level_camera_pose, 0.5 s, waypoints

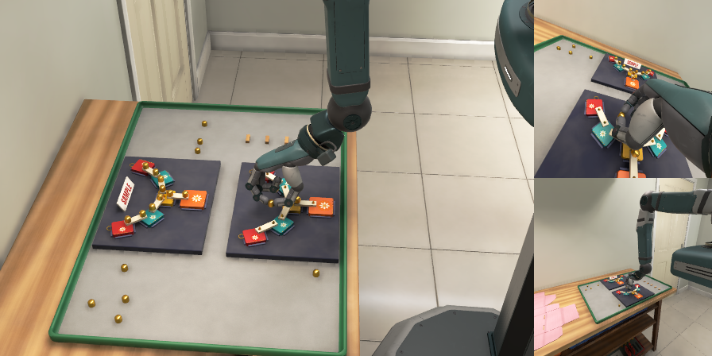R 0 893 945, -12 94 -32, -94 0 35, 2, tips 17 34 106, 18 58 108, 6 44 68. Base. Camera 945, -1 66 75, 100 1 0
R500723486488594468406500535002t500500500i500500500m500500500 B500500500

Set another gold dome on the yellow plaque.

R507727491487594469408500539000t500502499i500498499
